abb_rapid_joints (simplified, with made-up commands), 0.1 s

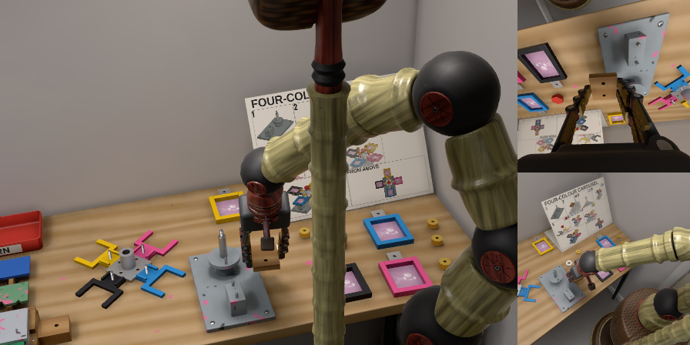R joints -44 -25 43 114 -26 35 64, 386 243 102, 36 0 -93, 2 100 0, 53. Torso joints 121. Camera -799 341 1059, 84 -7 -54, -11 -99 -5
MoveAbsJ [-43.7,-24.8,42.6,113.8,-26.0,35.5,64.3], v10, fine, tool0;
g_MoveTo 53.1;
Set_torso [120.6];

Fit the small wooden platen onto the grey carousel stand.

MoveAbsJ [-50.2,-25.5,41.5,113.8,-24.9,37.6,65.4], v300, fine, tool0;
g_MoveTo 44.4;
